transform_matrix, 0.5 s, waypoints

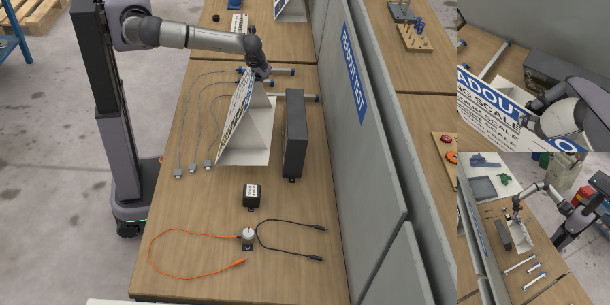R 466 -336 321, -27 63 -73, 86 -18 -48, 0, tips 13 33 104, 18 43 106, 5 43 105, -10 42 102. Base. Camera 189 -1521 1135, 11 70 -71, 99 -15 0
matrix: 0.434 0.859 -0.273 0.466 0.755 -0.181 0.631 -0.336 0.492 -0.479 -0.727 0.321; gripper: 0.000; thumb: 0.013 0.033 0.104; index: 0.018 0.043 0.106; middle: 0.005 0.043 0.105; ring: -0.010 0.042 0.102
base: 0.000 0.000 0.000

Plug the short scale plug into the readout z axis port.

matrix: 0.415 0.861 -0.293 0.497 0.763 -0.154 0.628 -0.211 0.496 -0.485 -0.720 0.324; thumb: 0.018 0.065 0.086; index: 0.016 0.023 0.095; middle: 0.004 0.035 0.101; ring: -0.009 0.038 0.100
